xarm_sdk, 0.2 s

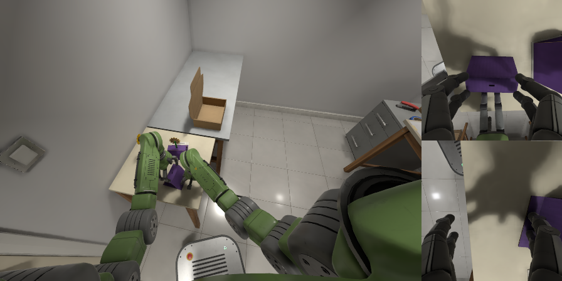R 455 0 16, -1 -1 -100, 35 94 -1, 126, tips 18 -74 147, 18 73 147, -18 74 147, -18 -74 147. L 512 127 88, -5 -10 -99, 89 -46 0, 82, tips 18 49 146, 18 -49 147, -18 -49 147, -18 50 146. Base. Camera 104 -14 853, 59 -12 -80, -20 -98 0
right.set_servo_cartesian([455.3, 0.4, 15.8, -179.3, -0.1, 159.4])
right.set_gripper_position(850)
right.move_thumb(18.4, -74.0, 146.6)
right.move_index(18.4, 73.4, 147.0)
right.move_middle(-18.4, 73.9, 146.7)
right.move_ring(-18.4, -73.7, 146.7)
left.set_servo_cartesian([512.5, 126.9, 88.0, -179.9, 6.2, 62.9])
left.set_gripper_position(552)
left.move_thumb(18.1, 49.0, 146.5)
left.move_index(18.4, -48.8, 146.7)
left.move_middle(-18.4, -48.9, 146.9)
left.move_ring(-18.4, 49.7, 146.4)
base.move(0.0, 0.0, 0.0)

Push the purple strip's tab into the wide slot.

right.set_servo_cartesian([452.9, -2.7, 8.8, -177.0, -0.2, 159.2])
right.set_gripper_position(785)
right.move_thumb(18.4, -73.8, 146.7)
right.move_index(18.4, 62.7, 150.5)
right.move_middle(-18.4, 71.3, 148.4)
right.move_ring(-18.4, -73.6, 146.7)
left.set_servo_cartesian([512.6, 126.4, 88.3, -179.8, 6.2, 63.0])
left.set_gripper_position(548)
left.move_thumb(18.1, 48.0, 146.5)
left.move_index(18.4, -49.3, 146.7)
left.move_middle(-18.4, -48.7, 147.0)
left.move_ring(-18.4, 48.7, 146.4)
